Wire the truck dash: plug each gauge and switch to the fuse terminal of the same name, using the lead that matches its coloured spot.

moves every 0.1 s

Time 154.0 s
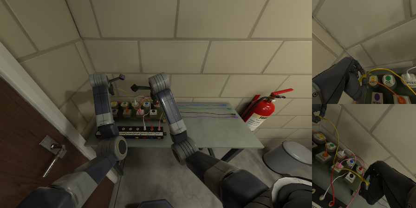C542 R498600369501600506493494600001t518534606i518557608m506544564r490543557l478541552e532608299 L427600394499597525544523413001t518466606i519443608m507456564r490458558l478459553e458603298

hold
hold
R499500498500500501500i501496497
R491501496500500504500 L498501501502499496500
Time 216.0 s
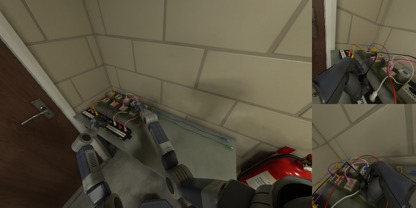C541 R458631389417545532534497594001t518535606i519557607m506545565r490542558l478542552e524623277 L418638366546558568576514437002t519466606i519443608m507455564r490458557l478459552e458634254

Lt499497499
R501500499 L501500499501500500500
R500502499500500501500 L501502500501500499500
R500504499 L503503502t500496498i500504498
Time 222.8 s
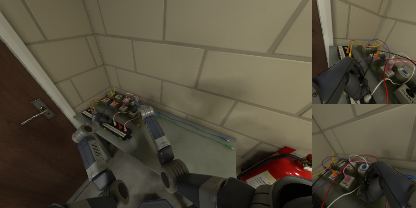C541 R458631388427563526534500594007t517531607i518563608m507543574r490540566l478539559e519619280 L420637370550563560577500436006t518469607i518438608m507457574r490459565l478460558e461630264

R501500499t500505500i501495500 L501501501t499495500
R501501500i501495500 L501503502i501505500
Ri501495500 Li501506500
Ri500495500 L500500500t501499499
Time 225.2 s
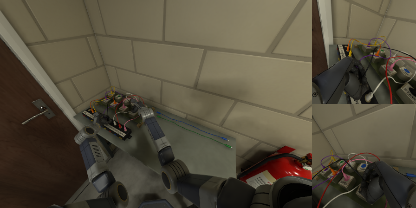C541 R458633389426562528534498594000t519537606i521553607m507544566r490541559l478541553e520619281 L420640371549562561577501437000t518463606i520447606m506456566r490459558l479460553e461631263

R504498497t498491502i497513500m500500506r500499507 L499498496t499509502i497487501m500500506l500501503
R507492496t499492501m500500506l500499504 L497492493m500500506l500500502
R510488494t500497499i499503500r500500502l500500502 L495488490t500502500i499496501m500501503r500500502l500500502
R512484494t500500499 L493484488t500500499m500500503r500500502
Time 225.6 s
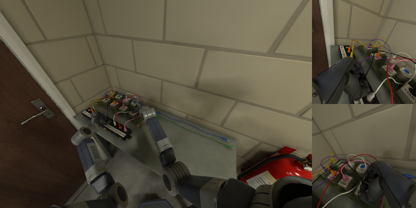C541 R461631387426562528534498594011t517528607i518565607m507543574r490540565l478539559e521621278 L418638368549562561577501437011t517472607i517435608m507457573r490460565l478460557e460631261

R512481494 L493480489t500499499i500501500l500500502
R508477496 L495473494
R503472499 L499466498
R501465500 L501458500l501501501
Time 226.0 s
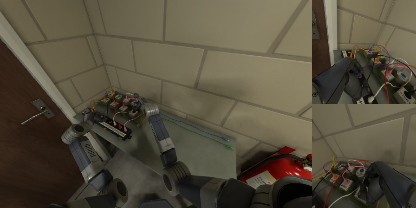C541 R464621386426561528534498594010t517529606i518565607m507543574r490540566l479539560e521620279 L416626365549562561577501437010t517471606i517435608m507457575r490460566l478460559e460629266

R501462499 L501452499e503483530
R500462499 L501453499e502482531
R500466499 L501458499e500483528
R501473499 L500466499e499485523
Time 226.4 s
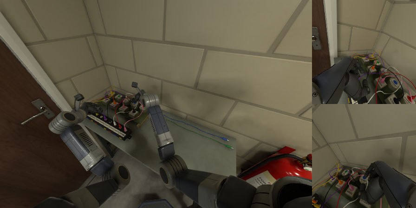C541 R464607386426561528534499594010t517529606i518565607m507543574r490540566l479539560e517615284 L416609365549562561578501437010t517471606i517435608m507457575r490460566l479461560e461622278

R501479499 L500474499
R501488499 L501485499
hold
hold
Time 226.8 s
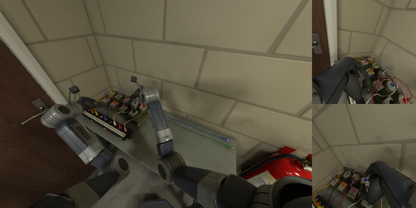C541 R464599386426562528534499594010t517529606i518565607m507543574r490540566l479539560e516613286 L416599365549562561577501437010t517471606i518435608m507457575r490460566l479461560e460619283

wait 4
L501500499
R501500498
hold
hold
hold
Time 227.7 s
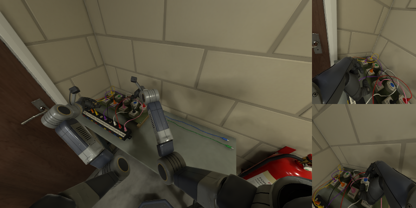C541 R464600386426562528534499594010t517529606i518565607m507543574r490540566l479539560e516613285 L416600365549562561577501437010t517471606i517435608m507457575r490460566l479461560e460619283

B499501496
B495503484
R501499499 B490507467
B486510452
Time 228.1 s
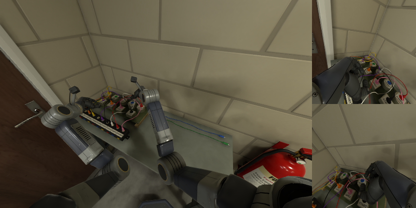C542 R464600386426562527534499594010t517529606i518565607m507543574r490540566l479539560e516613284 L416600365549562561577501437010t517471606i518435608m507457575r490460566l479461560e460619282

B484512441
L501499498 B482513436
B482513435
B483512439
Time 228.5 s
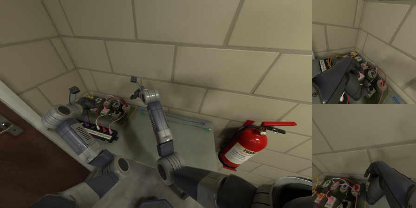C541 R464600386426562528534499594010t517529606i518565607m507543574r490540566l479539560e516613285 L416599365549562561577501437010t517471606i518435608m507457575r490460566l479461560e460619283

B486511449
B489508463
B494504479
hold
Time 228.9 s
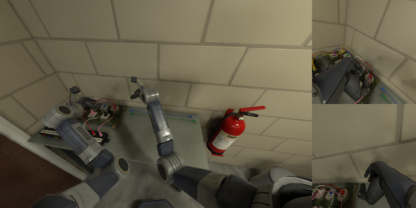C541 R464599387426562528534498594010t517529606i518565607m507543574r490540566l479539560e516613286 L416600365549562561577501437010t517471606i518435608m507457575r490460566l479461560e461619284

hold
hold
hold
hold
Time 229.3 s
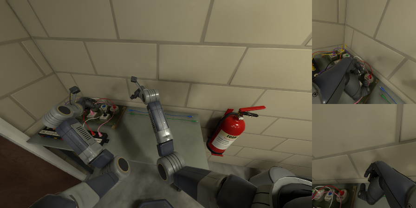C542 R464600386426562528534499594010t517529606i518565607m507543574r490540566l479539560e516613285 L416600365549562561577501437010t517471606i518435608m507457575r490460566l479461560e460619282

hold
hold
hold
R511502498499500497500 L504502502499502503500
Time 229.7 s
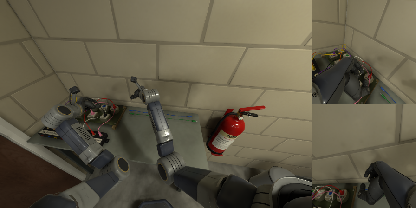C541 R464600386426562528534499594010t517529606i518565607m507543574r490540566l479539560e516613285 L416600365549562561577501437010t517471606i518435608m507457575r490460566l479461560e460619283

R522505496498500494500 L508505505498505506500
R534508495497500492500 L512508507497508509500
R544510494497500489500 L515510510496510511500
R553514493496500486500 L518513514495513514500
